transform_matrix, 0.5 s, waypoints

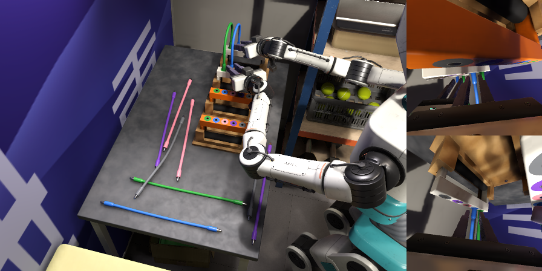R 826 -136 149, 86 -15 -48, 17 98 0, 28. L 741 -13 147, 89 -32 -32, 34 94 0, 23. Base. Camera -54 845 1120, 48 -42 -77, -66 -75 0
right matrix: -0.472 0.173 0.864 0.826 0.084 0.985 -0.151 -0.136 -0.877 0.001 -0.480 0.149; gripper: 0.028
left matrix: -0.304 0.341 0.890 0.741 0.113 0.940 -0.322 -0.013 -0.946 0.002 -0.324 0.147; gripper: 0.023
base: 0.000 0.000 0.000

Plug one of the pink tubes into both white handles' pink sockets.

right matrix: -0.534 0.144 0.833 0.760 0.021 0.987 -0.157 -0.112 -0.845 -0.067 -0.530 0.166
left matrix: -0.340 0.380 0.861 0.683 0.163 0.925 -0.344 0.016 -0.926 0.023 -0.376 0.160
